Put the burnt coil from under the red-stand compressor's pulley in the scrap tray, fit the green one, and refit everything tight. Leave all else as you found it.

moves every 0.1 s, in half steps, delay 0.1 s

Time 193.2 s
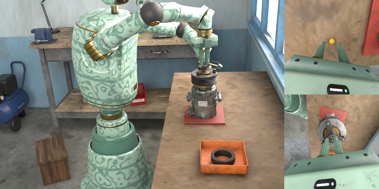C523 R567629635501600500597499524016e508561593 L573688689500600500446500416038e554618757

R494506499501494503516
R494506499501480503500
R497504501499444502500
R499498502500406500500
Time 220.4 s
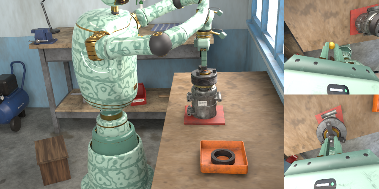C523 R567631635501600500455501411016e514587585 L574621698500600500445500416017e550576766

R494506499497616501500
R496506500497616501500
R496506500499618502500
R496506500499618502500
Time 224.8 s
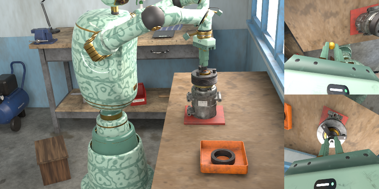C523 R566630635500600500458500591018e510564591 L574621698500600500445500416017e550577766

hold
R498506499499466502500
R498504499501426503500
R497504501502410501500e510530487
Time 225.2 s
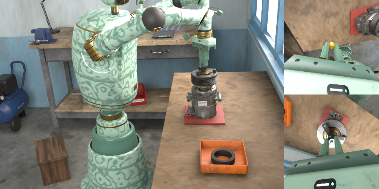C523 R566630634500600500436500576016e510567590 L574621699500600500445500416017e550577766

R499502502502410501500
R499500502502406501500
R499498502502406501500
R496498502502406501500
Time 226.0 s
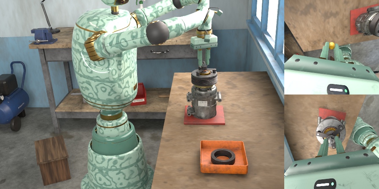C523 R566630635500600500403500476023e513578586 L574621698500600500445500416017e550576766

hold
R497504501
R497508501
R500510500
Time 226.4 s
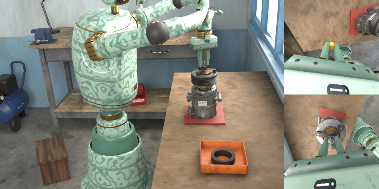C523 R566631635500600500403500477023e513579586 L574621698500600500445500416017e550576766

R500514500500494500500
R500514500500460500500
R500514500499426502500e505528496
R497514501499412502500e506532497
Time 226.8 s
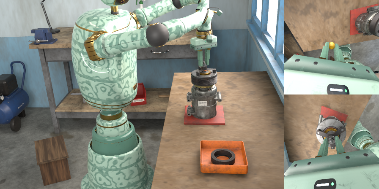C523 R566631634501600500413501451023e513581585 L574621698500600500445500416017e550576766

R497514501501408503500e506536497
R497514501501406503500
R497514501499412502500
R499510502499444502500
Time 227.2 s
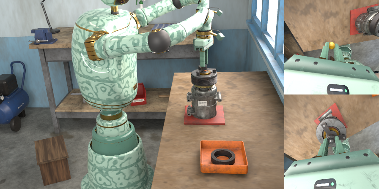C523 R566631634501600500463501407023e514587585 L574621698500600500445500416017e550576766

R497508501
R497506501
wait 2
R497506501500500500485
hold
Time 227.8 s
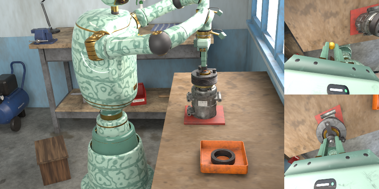C523 R566631634501600500471500404023e514588585 L574621698500600500445500416017e550576766

hold
hold
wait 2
R498506499499544502500
R498506499499590502500
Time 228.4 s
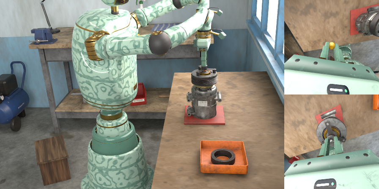C523 R566631635501600500467501406016e514587585 L574621699500600500445500416017e550576766

R497506498499606502500
R497506498497608501500
R497508498497610501500
R497508498497610501500
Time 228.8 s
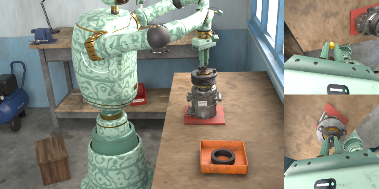C523 R566631635501600500410501457016e513579586 L574621699500600500445500416017e550576766

R497508498497610501500
R495508497497610501500
R495508497496608502500
R495508497496610502500
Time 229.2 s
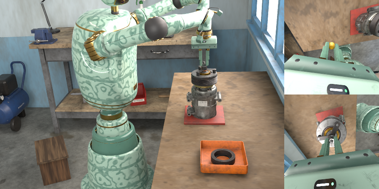C523 R567631635501600500407501536016e511571588 L575621699500600500445500416017e550576766

R495508497496610502500
R495508497498602503500e493464521
R495508497499566502500
R495508497499526502500
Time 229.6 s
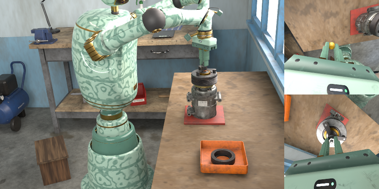C523 R567631635501600500455500589016e510564591 L574621699500600500445500416017e550576766

hold
hold
R495508497498532503500e501500503
R495508497496560502500e502502504
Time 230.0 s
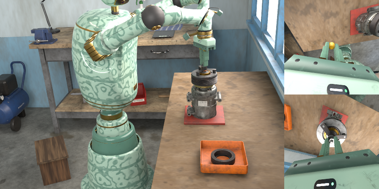C523 R567631635501600500462500592016e509564592 L574621699500600500445500416017e550576766

R494508499497572501500e501504498
R494508499499568502500e500500500
R497508498499544502500
hold
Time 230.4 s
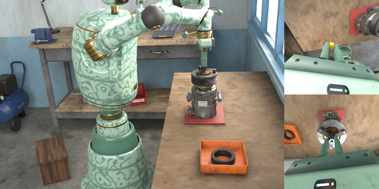C523 R566631635500600500507499600018e509564592 L574621698500600500445500416017e550576766

R499508497499506502500
hold
R499506497
R499504497
R499500497499502502512
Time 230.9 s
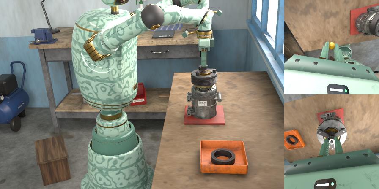C523 R566631635500600500510500599018e509563592 L574621699500600500445500416017e550576766

hold
hold
R498500499498502499500
R497494501
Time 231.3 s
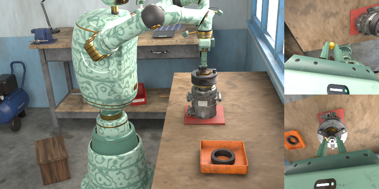C523 R566631634500600500511500599030e509563592 L574621698500600500445500416017e550576766

R499466502
R498440496500500500530e491490495 L499500495
R487438474e482492476 L495500472
R475454447e466484459 L492502442
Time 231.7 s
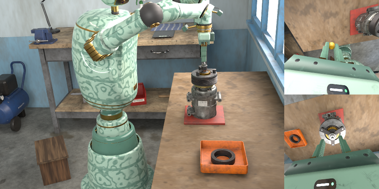C523 R565621632500600500511500599060e507561590 L574621696500600500445500416017e551576764

R465476420e453490441 L488502412e518498425
R456494403 L484502396e518500409
R452502399 L483502389
R451502400 L485502390
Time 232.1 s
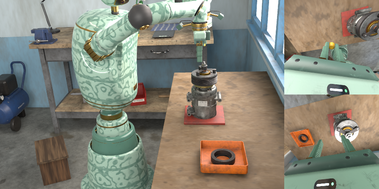C523 R556618613500600500511500599060e495561575 L571622675500600501445500416017e554575744

R451504400 L485502390
R454504400 L485502390
R452504399 L485504390
R452504399 L486504393
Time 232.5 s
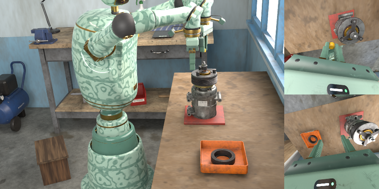C523 R545619591500600500511500599060e479566562 L568623651500600501445500416017e551575721

R455502405 L487502407
R460502417 L490500430
R477500452 L496500463
R493498484 L500500488
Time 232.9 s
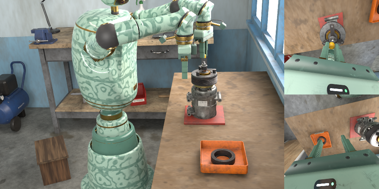C523 R537620574500600500511500599060e468571555 L565623635500600500445501416017e544577704

hold
R501500503
hold
hold
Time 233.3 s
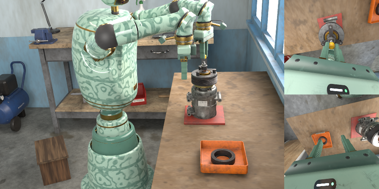C523 R537620574500600500511500599060e468571555 L565623635500600500445500416017e544577704

L499498502
R502500501
hold
hold
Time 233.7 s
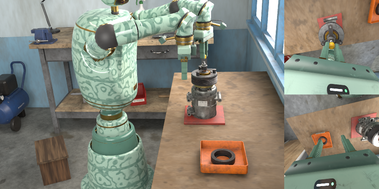C523 R537620574500600500511500599060e468571555 L565623635500600500445500416017e544577704

hold
L499498502
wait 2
L499512502
L499526502500502500500
L499526502500526500500
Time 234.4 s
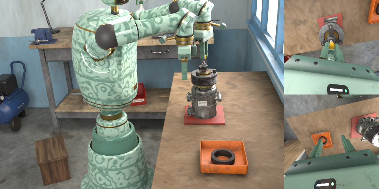C523 R537620574500600500511500599060e468571555 L565625635500600500445500416017e545578704

L499520502500552500500
L501514503500562500500
L499510502500558500500
L499504502501536498500
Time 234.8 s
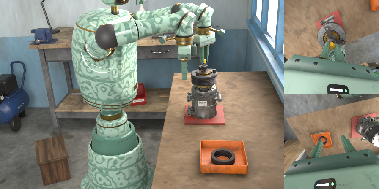C523 R537620574500600500511500599060e468571555 L565629635500600500418500442017e546583705

hold
hold
L500510500
L500516500
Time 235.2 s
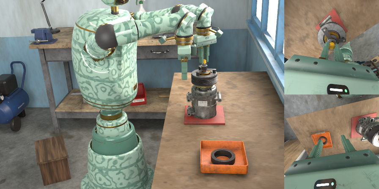C523 R537620574500600500511501599060e468571555 L565629635501600500413501451017e547584705

L500522500
L500526500
L500526500
hold
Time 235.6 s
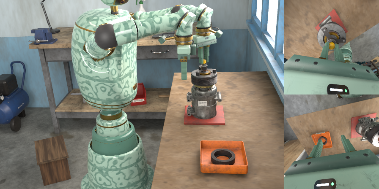C523 R537620574500600499511501599060e469571555 L565630635501600499413501451018e547584705

hold
L500508500
L500496500
L500494500
hold
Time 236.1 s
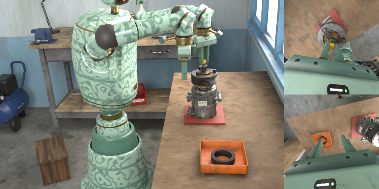C523 R538620574500600500511500599060e468571555 L565629635500600500413500451017e546584705

L499498502500500500500
hold
hold
hold
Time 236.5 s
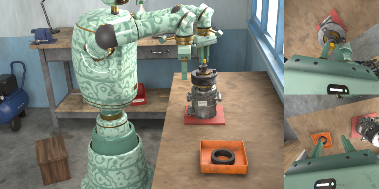C523 R537620574500600500511501599060e468571555 L565629635500600500413500451017e546584705

L499492502
L499488502
L500498500
L498510499
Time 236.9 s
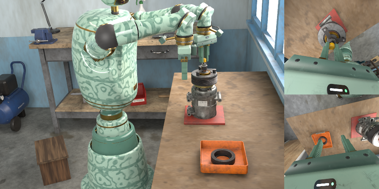C523 R537620574500600500511501599060e468571555 L565628636500600500413500451017e546583705

hold
L499504502
hold
hold
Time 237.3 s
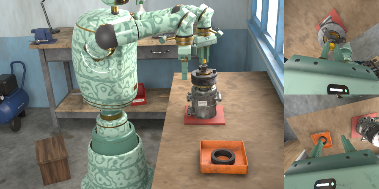C523 R537620574500600500511500599060e468571555 L565630635500600500413500451017e547584705

L500500500500500500513
hold
hold
hold
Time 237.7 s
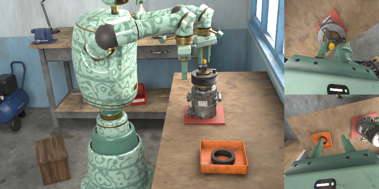C523 R537620574500600500511501599060e468571555 L565630635500600500413500451030e546584705

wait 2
L499496502
L499488502
L497478501
L497474501
L500476500
